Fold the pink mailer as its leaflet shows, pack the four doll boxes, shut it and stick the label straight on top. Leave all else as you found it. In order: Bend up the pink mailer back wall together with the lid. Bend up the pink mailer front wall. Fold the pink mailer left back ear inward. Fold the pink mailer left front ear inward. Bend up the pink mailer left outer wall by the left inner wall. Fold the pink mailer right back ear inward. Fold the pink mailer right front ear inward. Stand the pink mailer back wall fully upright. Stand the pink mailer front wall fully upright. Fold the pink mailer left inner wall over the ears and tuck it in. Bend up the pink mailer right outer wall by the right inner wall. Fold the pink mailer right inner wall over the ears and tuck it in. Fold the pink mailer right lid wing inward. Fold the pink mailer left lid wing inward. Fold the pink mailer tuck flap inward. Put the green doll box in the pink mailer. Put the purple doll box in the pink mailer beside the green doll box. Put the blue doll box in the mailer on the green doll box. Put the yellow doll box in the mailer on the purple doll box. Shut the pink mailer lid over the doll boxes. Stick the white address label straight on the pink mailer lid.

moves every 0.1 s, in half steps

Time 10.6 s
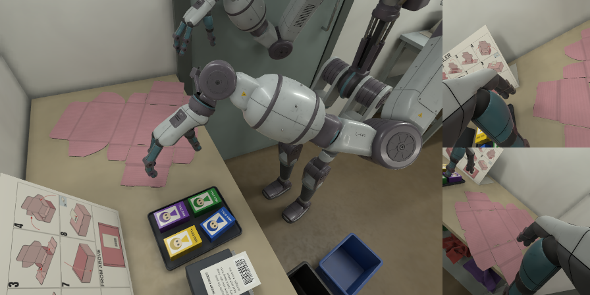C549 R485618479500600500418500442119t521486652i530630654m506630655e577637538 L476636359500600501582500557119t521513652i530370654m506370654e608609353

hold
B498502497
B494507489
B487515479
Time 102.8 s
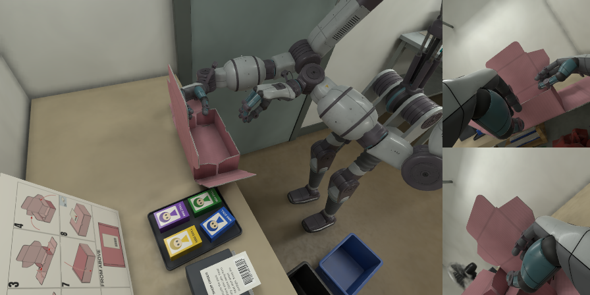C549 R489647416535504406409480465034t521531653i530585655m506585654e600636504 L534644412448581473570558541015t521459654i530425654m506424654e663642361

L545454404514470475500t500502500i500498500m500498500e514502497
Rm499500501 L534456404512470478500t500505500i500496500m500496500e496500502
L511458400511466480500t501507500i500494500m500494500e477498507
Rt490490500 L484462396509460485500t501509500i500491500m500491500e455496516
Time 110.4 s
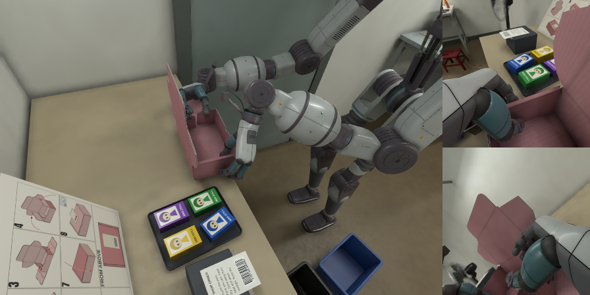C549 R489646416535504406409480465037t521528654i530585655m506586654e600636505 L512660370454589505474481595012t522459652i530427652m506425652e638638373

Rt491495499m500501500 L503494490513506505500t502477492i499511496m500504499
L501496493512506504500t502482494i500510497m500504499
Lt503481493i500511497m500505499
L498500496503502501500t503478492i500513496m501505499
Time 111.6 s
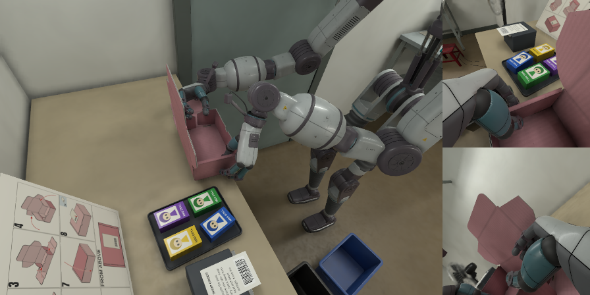C549 R489647416535504406408480465036t522529654i530585655m506586655e600636505 L512660369453588510476477594005t522455652i530430653m506429653e640639372

R504508500499500503500
R510482498499498509500
R513462488502496521500t491497499i500499500m500498500
R507462469507494538500t497499499
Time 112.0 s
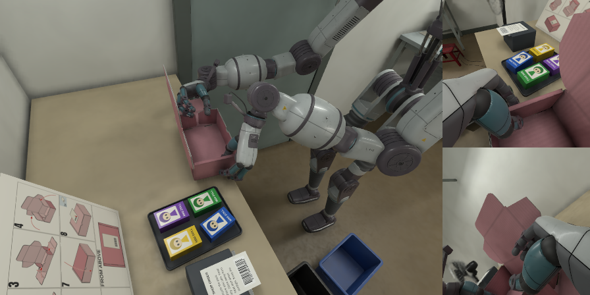C549 R490643415536508407410474464038t512526653i530585655m505585654e601637506 L512660369453588510476477594006t522454652i530429654m506428654e640639372

R501472454510490552500t506502500m501500500
R500488448512490556500t509507500i500497499m501500500e461478473 Lt502481493i500511496m500505498
R499492449515490557500t507502501i500499500e462480476
R500492452515490557500t504504500m500499500e466480475
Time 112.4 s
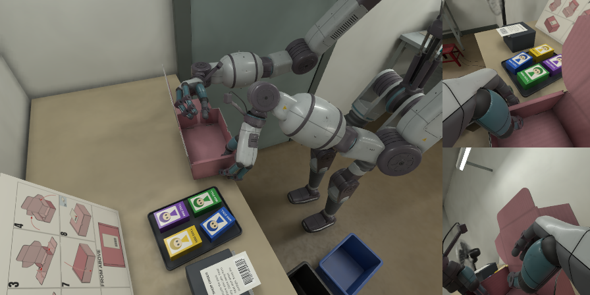C549 R490639405534531411430445454033t520531653i530583654m506584654e594633500 L512660369453588510476477594005t521454652i530430654m506428654e640638372

R502494452515490557500t502504500i500498500e469482476
R501492450515490557500t501500500i500499500 Lt502482493i499510496
R501494450515490557500t500502500i500499500m500498500 Lt502479492i499511495
R501494450515490557500t500503500i500497500m500499500 Lt502482493i499510496
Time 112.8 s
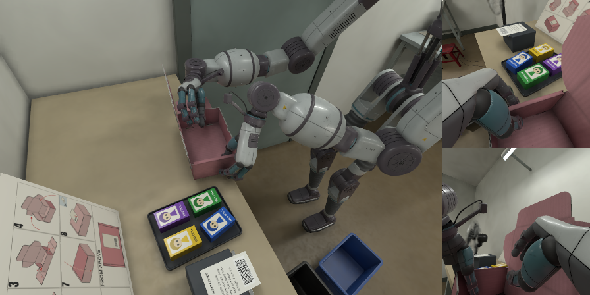C549 R490638394522552417463426444030t521532653i530582655m506583654e588629495 L512660369453588510476477594005t521454652i530430653m505428654e640638372

R503492449514490555500t500500501i500499500e475484493 Lt502481493
R506494446514490555500t500499500e473482507 Lt503478491i500512495m501506497
R510496444512490551500t501507499i500496499m500497500e478486500 Lt502483493i500510496m501504498
R514498445506492536500t500502500i500501500m500498500
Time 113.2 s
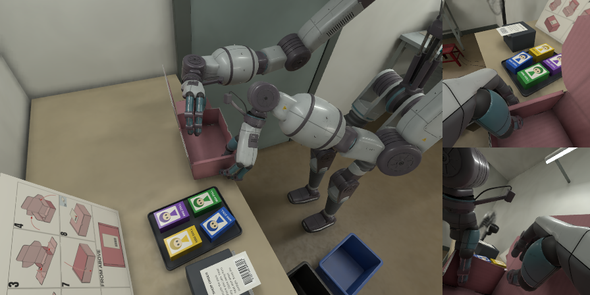C549 R490636382503565424499424435026t521534653i530580654m506582654e582625494 L512660369453588510476477594005t521454652i530430653m506427653e640639372

R519502440500494522500i500501500
R523504434495494513500 Li500509497
R526504431490494508500
R528506430491496506500
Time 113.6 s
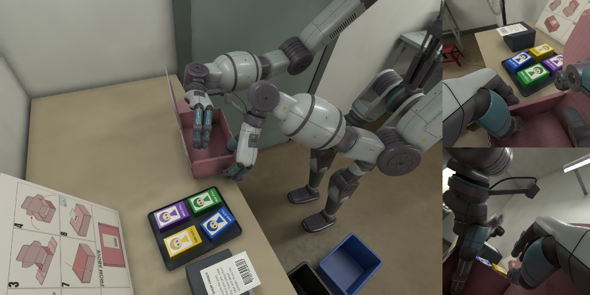C549 R495637369499563422512423438025t522535653i530581654m506581654e583626485 L512660369453588510476477594006t521454652i530430653m506427653e640639372

R526510437493496505500
R519518458495498504500
R511526478497498503500
R504526494
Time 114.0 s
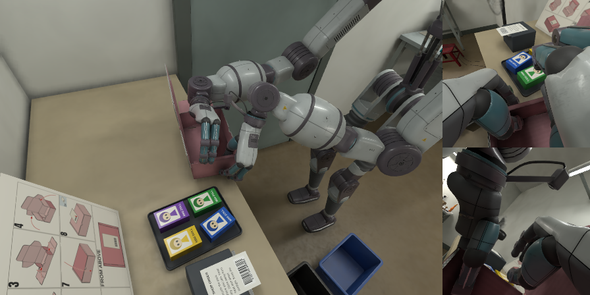C549 R499640359498560420516421441025t521535653i530581654m506581654e585626477 L512660369453588510476477594006t521454652i530430653m506427653e640639372

R499520498
R498522501t500499500
R500522500t500496500 Lt503480492i499512495m500506498
R500518500t499492501 Lt503477491i499514494m500507498
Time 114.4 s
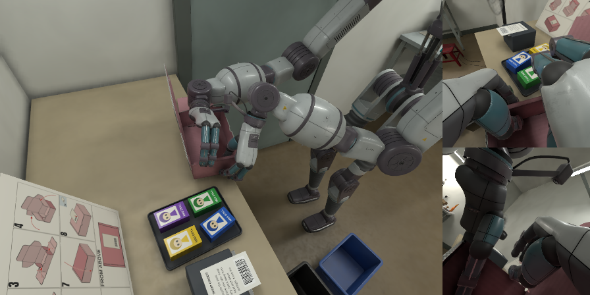C549 R499642359498559420516421441017t522543651i530581654m506581654e585625476 L512660369453588510476477594005t521454652i530430654m506427653e640639372

Rt499488502
Rt498485503 Lt503478492i500513495
R500514500t498483503 Lt502487496i500508498m500504499
Rt498482503 L500498500t500498500i500501500m500501500
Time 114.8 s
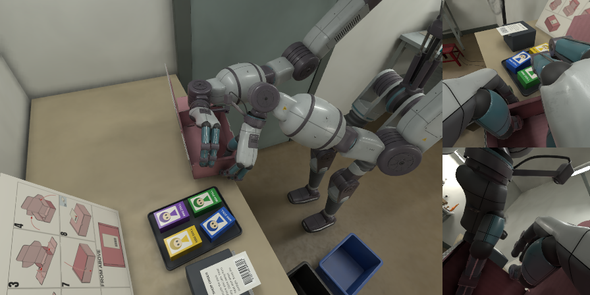C549 R499642359498560420516421441017t522543651i530581654m506581654e585626476 L512660369453588510476477594006t521455652i530429654m506427654e640639372

Rt498481503 Lt500500499i499500500m500500499
Rt498480503 Lt500500499i500500499m500500499
Rt498479503 Li500500499m500500499
Rt498479503 Lt501500500i500499500m500499500
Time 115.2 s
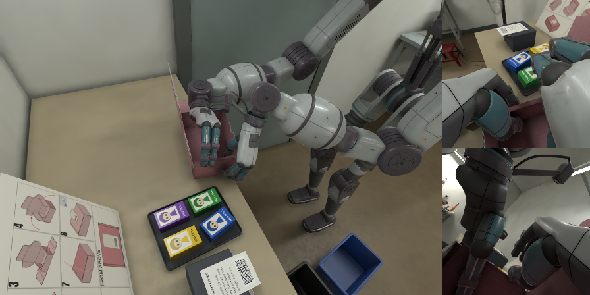C549 R500642359498560420516421441020t522540652i530581654m506581654e585626476 L512660369453588510477477594009t521457652i530428653m506426654e640639372

Rt498478503 Lt501501500i500497500m500497500
R497518499t498478503 Lt501502500i500497500m500497500
R497520499t498477503
Rt498476503 Lt500502499
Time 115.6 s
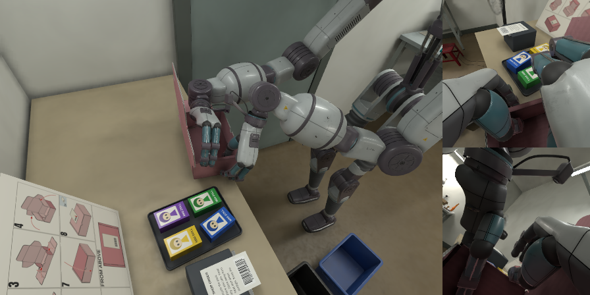C549 R500642359498560420516421441021t521539652i530581654m506581654e585626476 L513660369453588510477476594014t522459652i530425653m506423654e640639372

Rt498476503 Lt500503500i500498500m500498500
Rt498475502 Lt500504501i500496501m500497501
Rt498475502 Lt500504502i500495501m500497501
Rt499474502 Lt500503501m500497500
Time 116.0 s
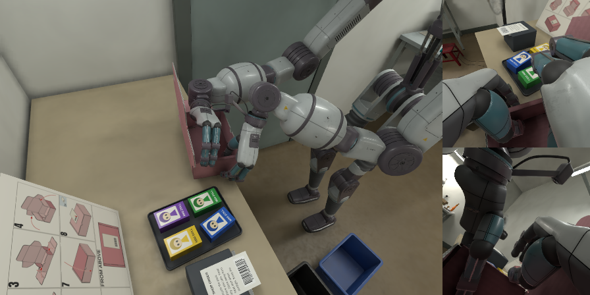C549 R500642359498560420516421441022t521538653i530581654m506581654e585626476 L513660369453588510477476594023t521463653i530421654m506420655e640639372

R496520500 Lt500502500i500498500
R496514500t499473502 Li500499500m500499500
R497506499t499473502 Lt500501500
R496498500 Li500499500
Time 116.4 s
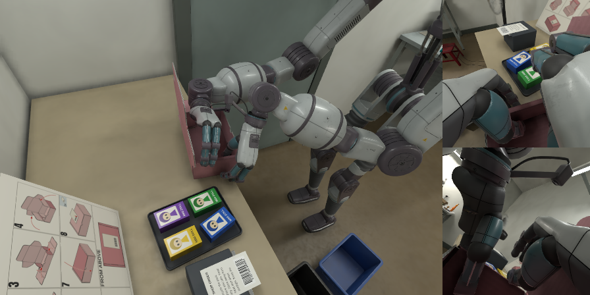C549 R500641358498560420516421441028t521532654i530581654m506581654e585626476 L512660369453588510477476594025t521465653i530420654m506419654e640639372

R496490502t499476502
R497480503t499481501
R499478503t500488500
R499486503t500497500
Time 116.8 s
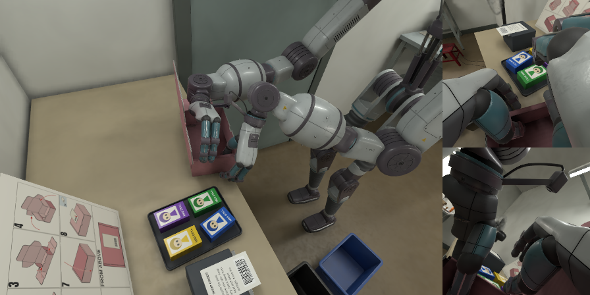C549 R499636358498560420516421441047t520514655i530581654m506581654e585626477 L512660369453588510477476594027t521466653i530419654m506419654e640639372

Rt500508500
Rt501518499
Rt501518498
R500502500
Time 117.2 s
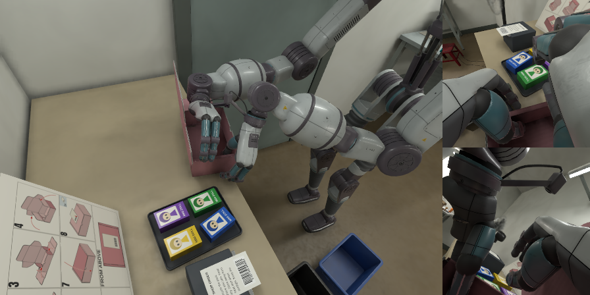C549 R499636358498560420516421441029t521531654i530581654m506581654e585626477 L512660369453588510477476594027t521466653i530419654m506419654e640639372

Rt500506499
R502502499 L503504501e503498492
L504506500
hold
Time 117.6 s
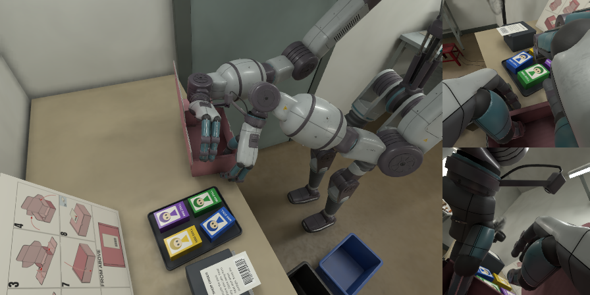C549 R499636358498559420516421441026t521535653i530581654m506581654e585625477 L512660369453587510477476594027t521466653i530419654m506419654e640638371

hold
hold
R511502543509520485500t500499500i500501500m500501500e536534561 L505482502497510499500t500501500i500498500m500498500
R521502584517540472500m500502500 L510462504494520496500
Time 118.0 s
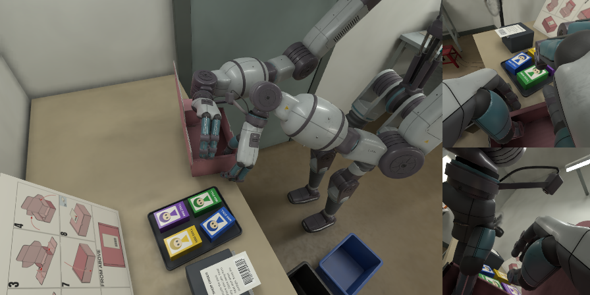C549 R500637364495564423504423436026t521534653i530581654m506581654e588628482 L513658369454588511481478596028t521466653i530418654m506418654e641638370

R530500605519548466500i500501500 L514452507494522496500t500503500i500497500m500497500
R529490598517548467500t500499500i500501500 L512450508494522496500
R523498594515548468500t500498500i500502500m500502500e570528592 L512456502493526494500i500498500m500498500
R514502593513550469500e580530558 L509458496495532487500t500501500
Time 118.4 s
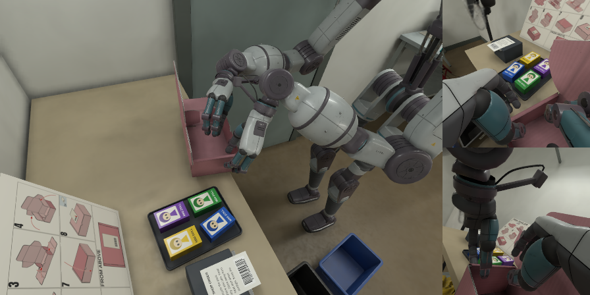C549 R505636386486575436462436433030t521533653i530583654m506583654e603637507 L516647371460590515499484599033t521468653i530415654m506415654e641637363

R504498595512554471500t500497500i500503500m500503500 L509456494494536481500
R495496599508558473500e580528511 L505458496495540476500e472468447
R490498601508562473500t501497500i500503500m500502500e572524497 L504466498495546476500t500501500e472466442
R486498599509564475500m500502500e554516495 L499470498492554480500e481466438
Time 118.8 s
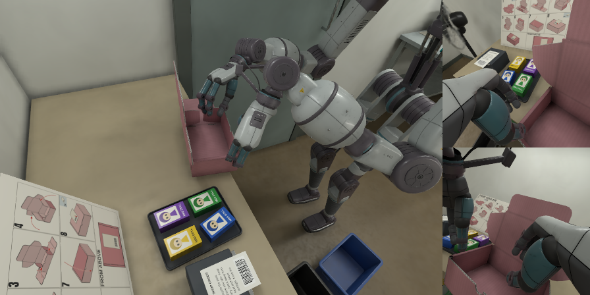C549 R503635409477583449425451455036t521530653i530586654m506586654e620643510 L518639370481596519528487595034t521469653i530415654m506415654e636631352

R485500597508562471500t500498500i500502500m500502500e531508502 L496476502491562484500t500502500i500499500m500499500e490468437
R484504597503560466500t500498500i500502500m500503500e509500516 L493478503493564488500e492466438
R484508597498558464500t500497500i500503500e498498512 L491480504493564488500i500498500m500498500
R485512595495554461500i500502500m500502500e491498504 L488482507493564488500i500499500m500499500
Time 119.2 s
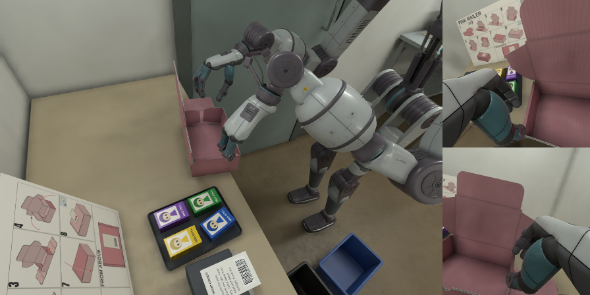C549 R500635430479588458404473493042t521527653i530589654m506589654e624643513 L518634371500599516568488572037t521470653i530413654m506413654e634623339

R485518595493554457500t500497500i500502500m500502500e481496501 L486488508494564490500t501501500i500499500m500499500
R485516595493554455500e477494490 L485490511494566490500
R486516592491552456500t500498500i500502500m500502500e471492486 L483492511494566490500
R488518587491552456500e465492482 L484496513495564493500t500501500
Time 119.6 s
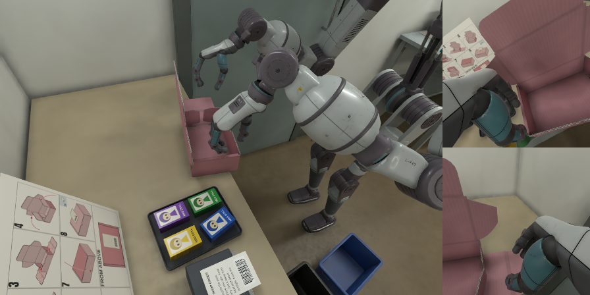C549 R497639450490590457405505532046t521525653i530591655m506591654e620642512 L515632373514599506593485533038t522471653i530413654m506413655e629615330

R489524578491552456500e456488498 L483500516499564498500
R490524565487550458500e457486494 L481500516503564503500
R493530551484548461500e464488491 L480502515505564507500
R496538538480548463500e470490491 L481508516506566510500
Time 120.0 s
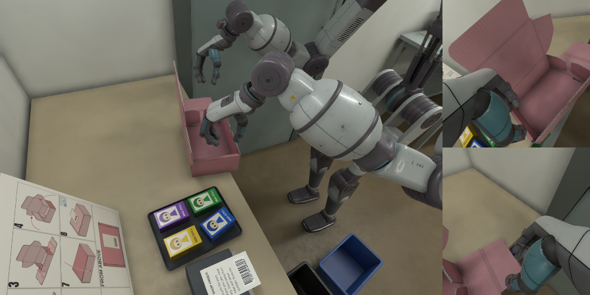C549 R495644463499586449429535561047t521524653i530592655m506592654e613640511 L511633376513599499598487485039t521472653i530413654m506412655e628609324

R497544529479548463500e474492495 L480512519508566510500
R495540524479548463500e475490497 L476510521508564510500
R497532519482538471500e480490504 L474510521506564510500
R499518509492518486500e490494506 L476512521506564509500
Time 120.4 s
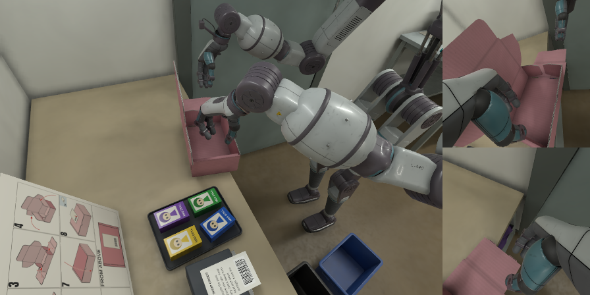C549 R495652468500577437461558571047t521524653i530592655m506592654e608639510 L506635380506600498579494439039t521472653i530413654m506412655e625605322

L476516521507564508500
L476520521507566508500
R500498500500500500500 L478528520505556507500
L483540518504538505500
